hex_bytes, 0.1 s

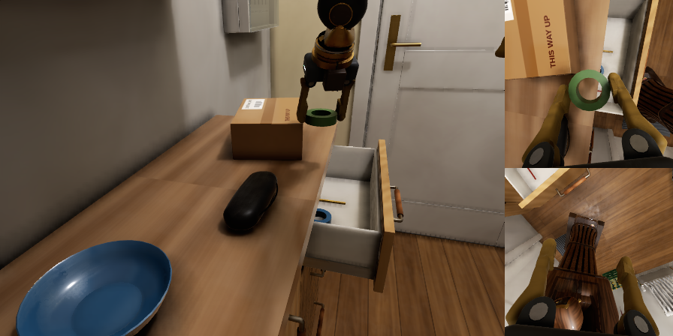R 469 77 574, 0 100 0, 89 0 45, 100. L 130 189 612, -2 91 41, 100 1 4, 62. Camera 486, -2 45 89, 100 4 0

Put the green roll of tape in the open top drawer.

8008008008008008000008948CE8B67B47FA8B2785
